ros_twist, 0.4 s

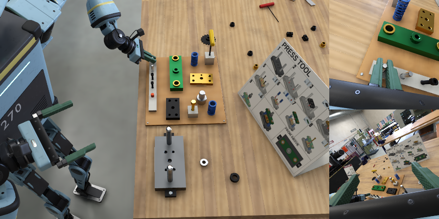R 410 -86 454, 56 83 -9, 77 -55 -33, 110. L 307 539 38, 64 36 -68, 49 -87 0, 8. Base. Camera 771 -382 1102, -24 52 -82, 93 38 -3

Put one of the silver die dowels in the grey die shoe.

right_twist: {linear: {x: 0.000, y: 0.000, z: 0.000}, angular: {x: 0.00, y: 0.00, z: 0.00}}
right_gripper: {position: 0.110}
left_twist: {linear: {x: 0.035, y: -0.037, z: 0.128}, angular: {x: 0.00, y: 0.00, z: -0.06}}
left_gripper: {position: 0.000}
cmd_vel: {linear: {x: 0.000, y: 0.000}, angular: {z: 0.000}}
